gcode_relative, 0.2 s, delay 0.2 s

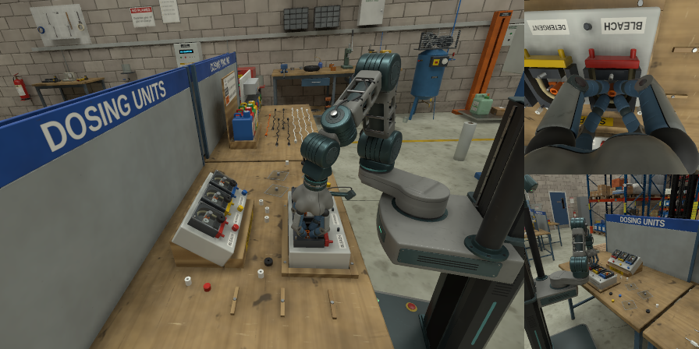R 387 191 107, 9 -7 -99, 56 83 -1, 17, tips 0 -18 157, 18 0 157, 0 18 157, -18 0 157. Base. Camera 318 803 612, 27 -84 -46, -96 -28 -5

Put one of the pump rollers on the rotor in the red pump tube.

G91 G1 X4.5 Y4.3 Z19.1 A0.3 B-0.1 C-0.7 S44.9
